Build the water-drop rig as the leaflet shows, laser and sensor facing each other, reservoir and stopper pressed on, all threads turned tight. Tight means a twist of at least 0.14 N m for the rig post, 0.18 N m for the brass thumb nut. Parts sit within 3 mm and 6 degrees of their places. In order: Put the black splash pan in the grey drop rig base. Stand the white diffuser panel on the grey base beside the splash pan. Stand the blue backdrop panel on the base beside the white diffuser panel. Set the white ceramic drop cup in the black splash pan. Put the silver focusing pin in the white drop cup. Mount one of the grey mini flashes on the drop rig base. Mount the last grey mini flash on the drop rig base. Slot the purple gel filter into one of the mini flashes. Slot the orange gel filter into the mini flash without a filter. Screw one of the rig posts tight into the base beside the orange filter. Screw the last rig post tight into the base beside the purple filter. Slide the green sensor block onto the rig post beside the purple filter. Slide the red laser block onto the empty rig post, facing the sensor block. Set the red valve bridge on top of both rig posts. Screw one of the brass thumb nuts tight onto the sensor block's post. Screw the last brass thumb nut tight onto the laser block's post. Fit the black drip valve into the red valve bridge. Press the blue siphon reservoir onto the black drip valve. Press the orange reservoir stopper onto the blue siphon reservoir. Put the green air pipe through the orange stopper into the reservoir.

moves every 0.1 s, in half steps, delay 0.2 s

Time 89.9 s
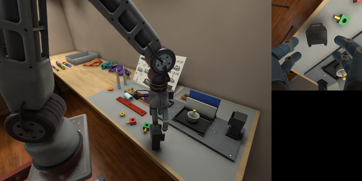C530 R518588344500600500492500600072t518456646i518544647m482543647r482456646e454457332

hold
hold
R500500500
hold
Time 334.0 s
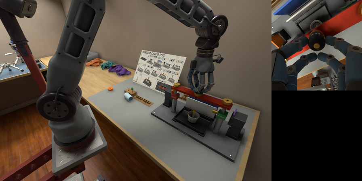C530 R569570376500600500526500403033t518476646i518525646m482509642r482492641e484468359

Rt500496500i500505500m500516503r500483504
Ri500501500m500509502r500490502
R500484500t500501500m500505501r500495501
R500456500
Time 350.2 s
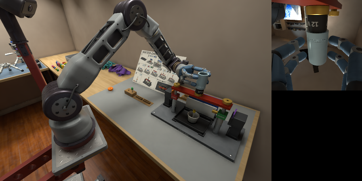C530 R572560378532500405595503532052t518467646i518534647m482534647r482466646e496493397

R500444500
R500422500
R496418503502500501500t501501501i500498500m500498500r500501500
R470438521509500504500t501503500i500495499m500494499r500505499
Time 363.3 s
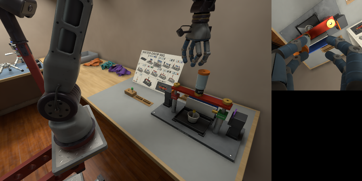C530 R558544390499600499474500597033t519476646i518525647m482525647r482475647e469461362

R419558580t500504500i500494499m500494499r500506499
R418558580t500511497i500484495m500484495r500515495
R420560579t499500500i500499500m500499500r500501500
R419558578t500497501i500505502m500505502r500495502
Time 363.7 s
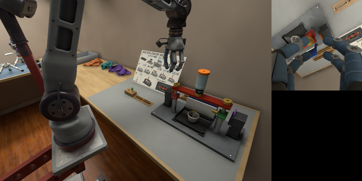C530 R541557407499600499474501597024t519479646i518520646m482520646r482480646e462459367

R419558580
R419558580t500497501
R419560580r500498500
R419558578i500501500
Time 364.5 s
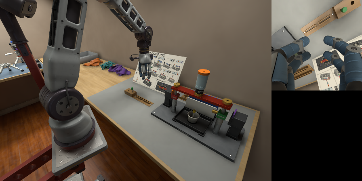C530 R507581440500600499474501597028t518478646i518522647m482522647r482478646e457462384

R436574562
R462570537
R487556513
R500534500
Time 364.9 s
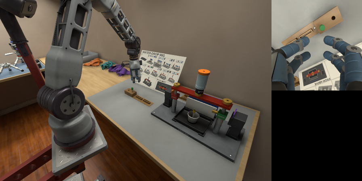C530 R492596454500600499474501597028t518478646i518522647m482522647r482478646e457468397

R500514500
hold
hold
hold
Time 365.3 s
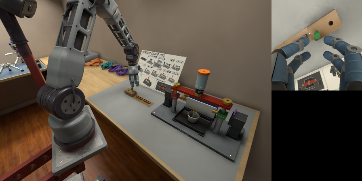C530 R491602455500600500474500597028t518478646i518522647m482522647r482478646e458470399

R500514500
R500526500
R500532500
R498528499t500501500i500497500m500498500r500501500
R498522499t500505500i500494500m500494500r500505500
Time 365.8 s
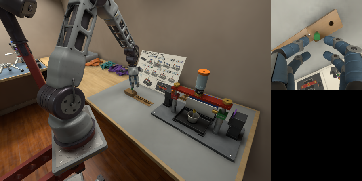C530 R492606455500600500474500597028t518478646i518522647m482522647r482478646e460472401

R500510500
R500504500t500505500i500494500m500494500
Rt500505500i500494500m500494500r500505500
Rt500505500i500494500m500494500r500505500
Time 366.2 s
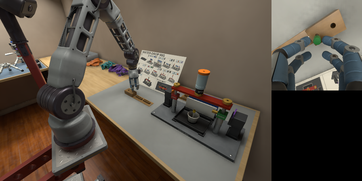C530 R491609455500600500474500597019t518483646i518517647m482517647r482482646e461473403

Rt500505500i500494499m500494499
Rt500499500i500499499m500494500r500505500
Rm500494500r500505500
Rm500495500
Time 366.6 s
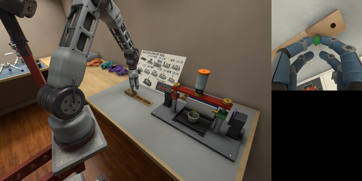C530 R491609455500600500474500597012t518486647i518514648m482511647r482486646e461473403

Rm500495499r500505500
Rm500497500r500505500
Rr500505500
Rt500506498i500492497m500493497r500507497
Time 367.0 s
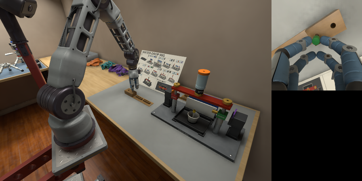C530 R491609455500600500474500597015t518484647i518514647m482506647r482492647e461473403

Rt500515494i500480491m500481489r500518490
R500496500t500522490i500470484m500470481r500528482
R500480500t500522488i500469482m500469479r500529480
R500460500t500522489i500469482r500529481
R500444500
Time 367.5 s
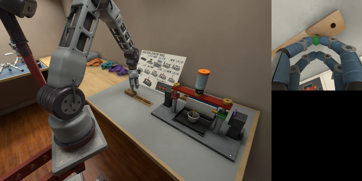C530 R491608455500600500474500597010t518487646i518512646m482504646r482494646e460472402

R504434497
R521420481i500468482
R541410462
R564412443
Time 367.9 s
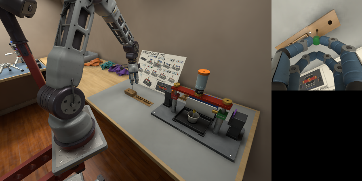C530 R493594453500600500474500597009t518487646i518512646m482504646r482494646e456466394

R579422432
R587428425
R588430423
R588430423
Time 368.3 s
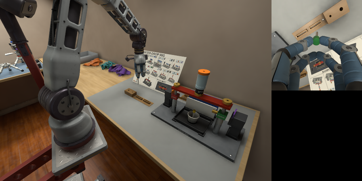C530 R508577440500600501474499597009t518487646i518512646m482504646r482494646e457461381

R585430424
R585430424
R588430423
R588432423
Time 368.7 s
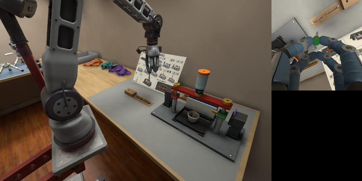C530 R526562424500600501474499597009t518487646i518512646m482504646r482494646e458459371

R587432425
R587430425
R587430425
R585430424498500499500
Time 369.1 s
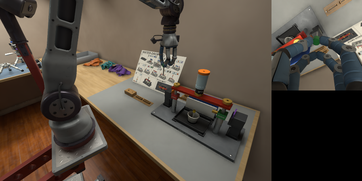C530 R545547408500600501474499597009t518487646i518512646m482504646r482494646e464459366

R585432424
R587430425
R587434425
R585448424
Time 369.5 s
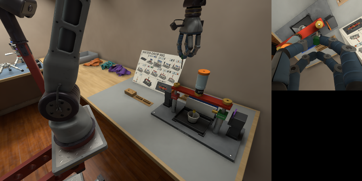C530 R563532392500600500474499597009t518487646i518512646m482504646r482494646e473463363

R580470430
R551508456
R519540485
R500536500
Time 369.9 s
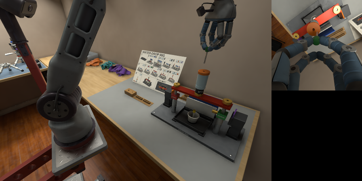C530 R579526378499600500474499597009t518487646i518512646m482504646r482494646e486469360

R499518502
R499502502
hold
hold
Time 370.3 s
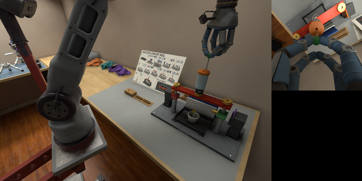C530 R579531378500600500474500597009t518487646i518512646m482504646r482494646e486469359

hold
R496502498
R491502496
R489502495500498500500
R491504496
R495508497
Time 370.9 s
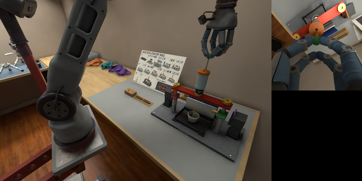C530 R577531378500600500474500597009t518487646i518512646m482504646r482494646e484468359

R498510499
R501512503
R501512503
R499512502
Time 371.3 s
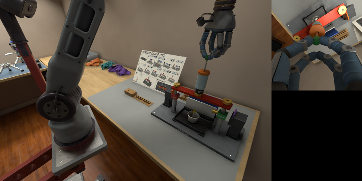C530 R577533377500600500473500596009t518487646i518512646m482504646r482494646e484468359

R499512502
R499512502
R502512501
R500510500
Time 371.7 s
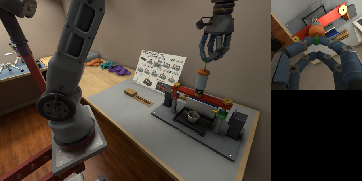C530 R577536378500600500473500596009t518487646i518512646m482504646r482494646e484468359

R500512500
R500512500
R500512500
R500510500
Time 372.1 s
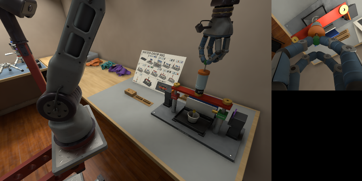C530 R577538378500600500473500596009t518487646i518512646m482504646r482494646e484468359

R500510500
R500512500
R500512500
R500512500
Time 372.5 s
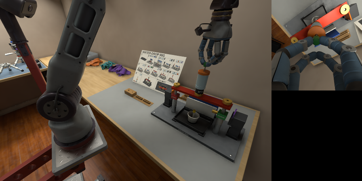C530 R577540378500600500473500596009t518487646i518512646m482504646r482494646e484468359

R500512500
R500512500
R500512500
R500512500
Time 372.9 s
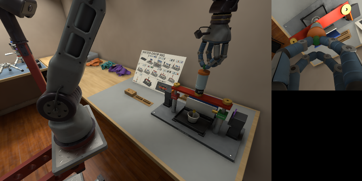C530 R577543378500600500473500596009t518487646i518512646m482504646r482494646e484468359

R500510500
hold
hold
Rt500520491i500469483m500471482r500527483
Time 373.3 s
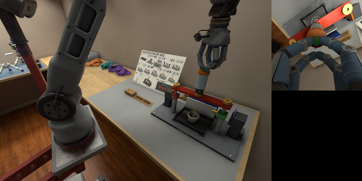C530 R577545378500600500473500596009t518487646i518512646m482504646r482494646e484468359

R500498500t500510496i500484493m500485492r500514493
Rt500499500i500499500m500499500r500501500
Ri500501500m500501500r500499500
hold
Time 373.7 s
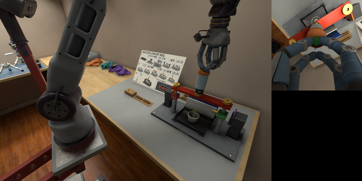C530 R577545378500600500473500596010t518486646i518512646m482504646r482494646e484468359

Rt500500499i500501499m500500499r500500499
Rt500499499m500501499r500499499
Rt500495500i500505500m500505500r500495500
Rt500490500i500510500m500512500r500487500
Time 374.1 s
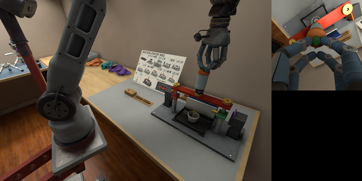C530 R577545378500600500473500596014t518484646i518515646m482506646r482492646e484468359

Rt500492501i500508501m500514501r500488501
Rt500496500i500504500
R500496500t500501500m500507500r500495500
R500474500t500502500r500498500
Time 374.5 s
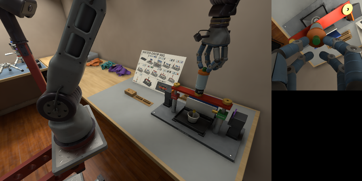C530 R577545378500600500473500596031t518476646i518522646m482517647r482481646e484468359

R498450495
R489440463
R480444428
R473460397
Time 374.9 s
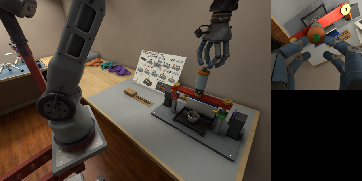C530 R576538377500600500473500596029t518477646i518522646m482522646r482479646e483467358

R468476385
R466486380
R469494388
R480514423
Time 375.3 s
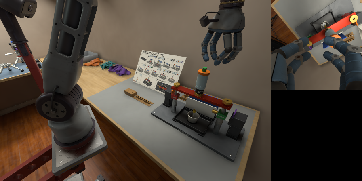C530 R570531355500600501473499596029t518478646i518522646m482522646r482479646e475462349

R493532465497500501500
R500530491
R499514497
hold
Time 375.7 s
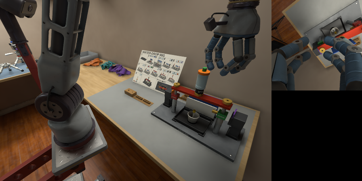C530 R567534342500600500473500596029t518478646i518522646m482522646r482479646e473461346

hold
hold
hold
hold
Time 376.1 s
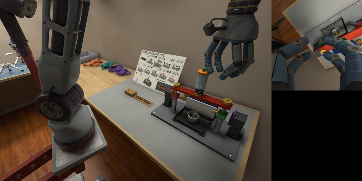C530 R567535341500600500473500596029t518478646i518522646m482522646r482479646e473461346

hold
hold
hold
hold
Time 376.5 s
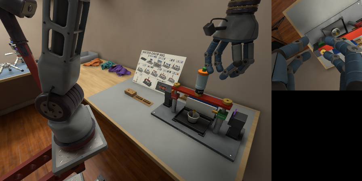C530 R567535342500600500473500596029t518478646i518522646m482522646r482479646e473461346

hold
hold
hold
hold
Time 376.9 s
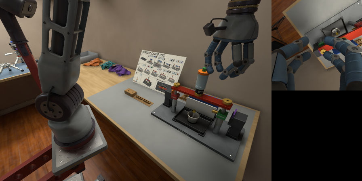C530 R567535342500600500473500596029t518478646i518522646m482522646r482479646e473461346

done
